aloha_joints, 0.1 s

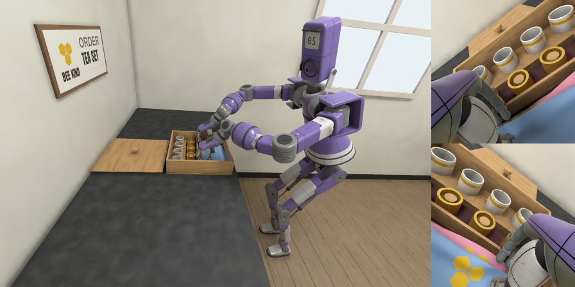R joints 105 33 -94 88 45 -61 69, 626 -105 51, 0 0 -100, 100 0 0, 21, tips 15 29 124, 21 65 126, 4 65 125, -12 65 122. L joints 97 29 -81 86 39 -68 63, 627 81 51, 0 0 -100, -100 0 0, 21, tips 15 -28 124, 21 -65 125, 4 -65 125, -13 -65 122. Torso joints 407. Base. Camera 714 968 648, -13 -86 -49, -99 10 10
[1.689, 0.509, -1.416, 1.504, 0.681, -1.182, 1.108, 0.22, 0.015, -0.028, 0.124, 0.021, -0.065, 0.125, 0.004, -0.065, 0.125, -0.013, -0.065, 0.122, 1.840, 0.573, -1.640, 1.530, 0.778, -1.071, 1.200, 0.22, 0.015, 0.029, 0.124, 0.021, 0.065, 0.126, 0.004, 0.065, 0.125, -0.012, 0.065, 0.122, 0.407, 0.000, 0.000, 0.000]

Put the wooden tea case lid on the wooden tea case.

[1.689, 0.509, -1.416, 1.504, 0.681, -1.183, 1.108, 0.22, 0.015, -0.029, 0.124, 0.021, -0.065, 0.125, 0.004, -0.065, 0.125, -0.013, -0.066, 0.122, 1.840, 0.573, -1.640, 1.530, 0.779, -1.071, 1.200, 0.23, 0.015, 0.029, 0.124, 0.021, 0.066, 0.126, 0.004, 0.066, 0.125, -0.012, 0.066, 0.121, 0.407, 0.000, 0.000, 0.000]
